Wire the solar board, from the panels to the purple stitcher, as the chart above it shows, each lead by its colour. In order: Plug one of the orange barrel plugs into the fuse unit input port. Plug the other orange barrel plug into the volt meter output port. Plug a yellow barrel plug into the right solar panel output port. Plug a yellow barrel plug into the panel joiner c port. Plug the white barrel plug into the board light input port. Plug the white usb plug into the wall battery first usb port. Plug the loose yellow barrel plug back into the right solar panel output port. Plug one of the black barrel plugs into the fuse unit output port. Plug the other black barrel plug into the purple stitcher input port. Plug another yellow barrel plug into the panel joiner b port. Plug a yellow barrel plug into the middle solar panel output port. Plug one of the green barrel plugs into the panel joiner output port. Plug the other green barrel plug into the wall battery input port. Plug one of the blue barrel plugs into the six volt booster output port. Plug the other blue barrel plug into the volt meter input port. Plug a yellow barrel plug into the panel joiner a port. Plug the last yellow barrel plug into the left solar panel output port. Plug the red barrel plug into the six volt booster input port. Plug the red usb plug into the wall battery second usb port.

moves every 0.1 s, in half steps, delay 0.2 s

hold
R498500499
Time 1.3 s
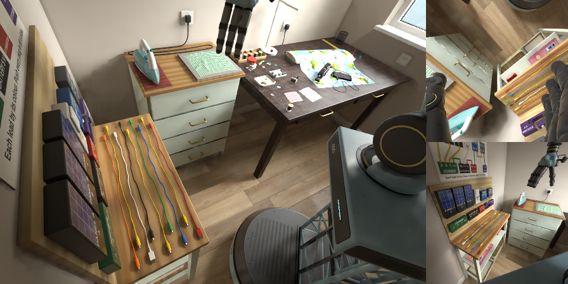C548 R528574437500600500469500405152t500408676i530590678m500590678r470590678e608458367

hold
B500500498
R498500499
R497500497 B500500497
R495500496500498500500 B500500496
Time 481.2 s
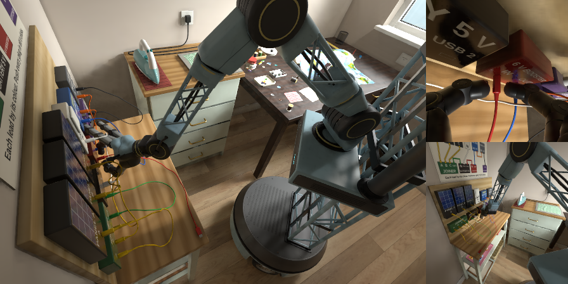C548 R413665368413549510467429562019t500478658i530623658m500520660r470625657e533532370

R531486498
R540488497
R545492497
R551494494
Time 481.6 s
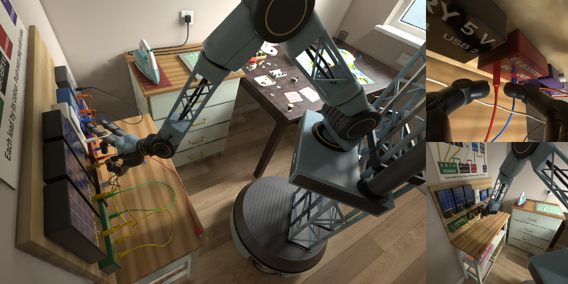C548 R419662367413549510467429562018t500478658i530623659m500520660r470625657e537528370

R554496486e518480495
R558498476i500503497e518482489
R559498469i500504496e521482482
R564494469i500505495e526480480
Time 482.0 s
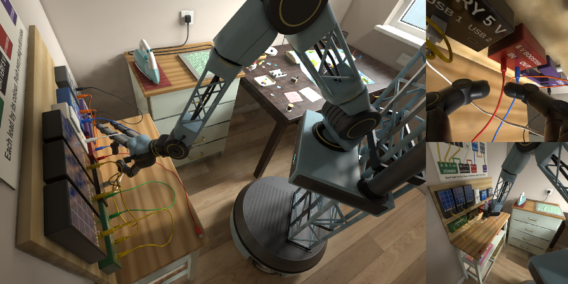C548 R428662365413549510467429563018t500478658i530623659m500520660r470625657e540524369

R568490474i500505494e529476482
R571482488i500504496e533470489
R574480498i500502498e537468497
R561482503i500503497e533472502
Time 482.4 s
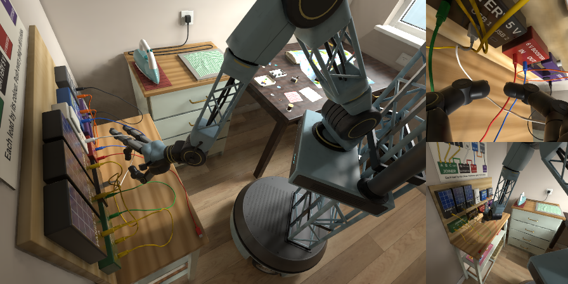C548 R442660359413549509467429563018t500478658i530623658m500520660r470625657e546520366

R541486504e523482501
R520494501i500506494e510492501
Ri500507493
Ri500507492
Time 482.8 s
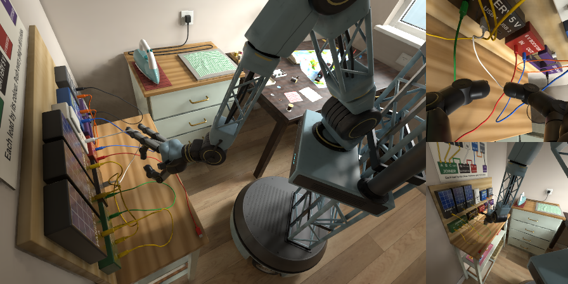C548 R455657359413549509467429563018t500478658i530622659m500520660r470625657e552514366

Ri500507492
Ri500504494
Ri500504494
Ri500504493
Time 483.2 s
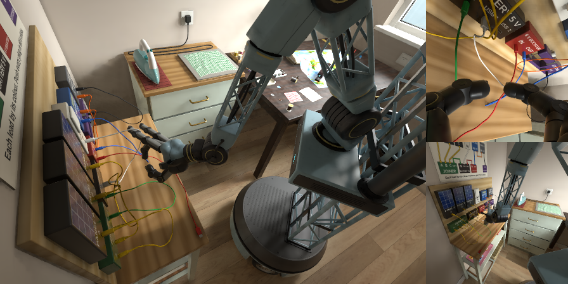C548 R456656359414549510467429563018t500478658i530624657m500520660r470625657e553513366

Ri500506492
Ri500507490
Ri500508489
R501500496497500497500i500508488
R502498491493500496500i500508488
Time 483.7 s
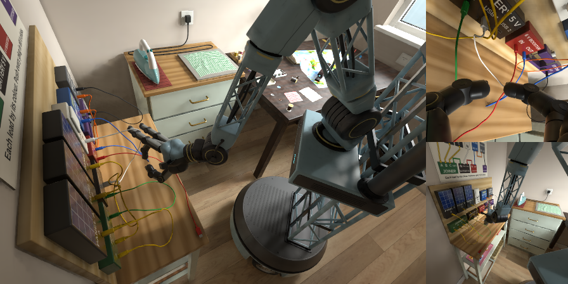C548 R456656359414549510467429563018t500478658i530625657m500520660r470625657e553513366

R506496487487500494500i500508489
R509498481479500490500i500507489
R510496474474500488500i500506490
R510496467469500484500i500506491
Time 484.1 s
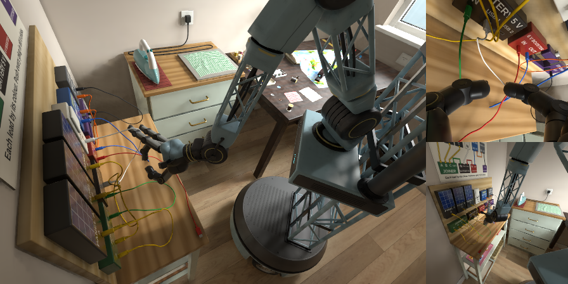C548 R457656357416553506464436568018t500478658i530630652m500520660r470625657e555511369

R513496464468500482500i500505491
R514496462468500482500i500497503
R516494461468500482500i500494506
R519494460469498484500i500494506e504494565
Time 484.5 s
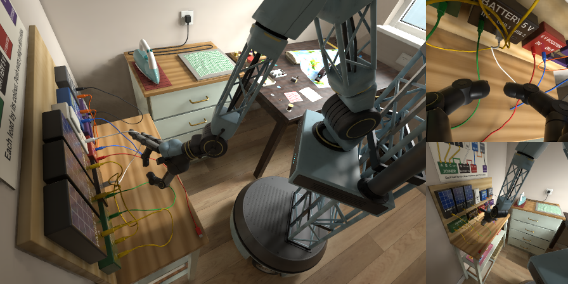C548 R459656350421562495459454579018t500478658i530632649m500520660r470625657e557508375

R520492462473498485500i500498502e498500575
R520492465475498486500i500501499e494504580
R526492461476498487500i500503497e494508574
R531492461476498487500e495508567
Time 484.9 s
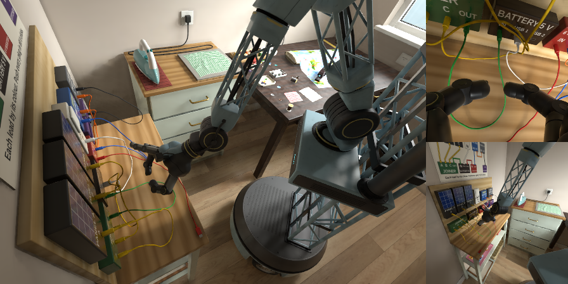C548 R463655341429568481455477586018t500478658i530623659m500520660r470625657e558507387

R532492464479498490500e495508557
R529494470487498494500e493510547
R524496478491498498500e494510537
R517498486494498498500e496508526
